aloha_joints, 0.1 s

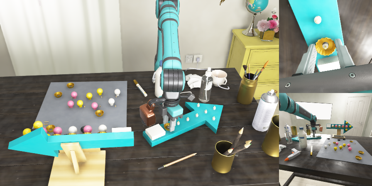R joints -17 10 92 0 77 60, 728 205 43, 0 0 -100, 68 73 0, 37. Camera 1551 369 834, -75 -27 -60, -33 94 0
[-0.299, 0.178, 1.612, 0.000, 1.349, 1.045, 0.34]

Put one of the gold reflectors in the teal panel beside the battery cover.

[-0.298, 0.178, 1.612, -0.001, 1.350, 1.045, 0.48]
